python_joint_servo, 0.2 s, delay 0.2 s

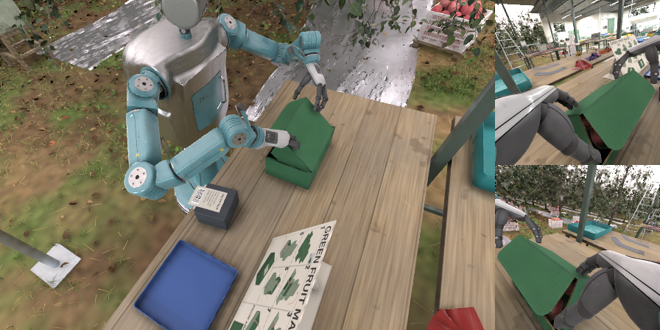R joints 72 51 -50 115 78 -62 45, 524 -119 181, -14 51 -85, 94 33 4, 89, tips 15 -4 124, 21 98 125, 4 100 125. L joints 58 37 -27 114 70 -80 39, 524 118 182, -16 -51 -85, -94 35 -3, 92, tips 15 5 124, 21 -99 125, 4 -106 125. Torso joints 211. Base. Camera 763 -667 810, -35 52 -78, 87 49 -6
right.servo_j([1.254, 0.894, -0.869, 1.999, 1.354, -1.083, 0.793])
right.gripper.move(0.089)
right.move_thumb(0.015, -0.004, 0.124)
right.move_index(0.021, 0.098, 0.125)
right.move_middle(0.004, 0.100, 0.125)
left.servo_j([1.004, 0.649, -0.468, 1.987, 1.215, -1.401, 0.684])
left.gripper.move(0.092)
left.move_thumb(0.015, 0.005, 0.124)
left.move_index(0.021, -0.099, 0.125)
left.move_middle(0.004, -0.106, 0.125)
torso.move(0.211)
base.move(0.000, 0.000, 0.000)

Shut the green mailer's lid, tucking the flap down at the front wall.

right.servo_j([1.275, 0.888, -0.885, 2.133, 1.144, -1.180, 1.166])
right.gripper.move(0.086)
right.move_middle(0.004, 0.096, 0.126)
left.servo_j([1.005, 0.641, -0.503, 2.156, 1.005, -1.490, 1.046])
left.gripper.move(0.087)
left.move_middle(0.004, -0.099, 0.125)
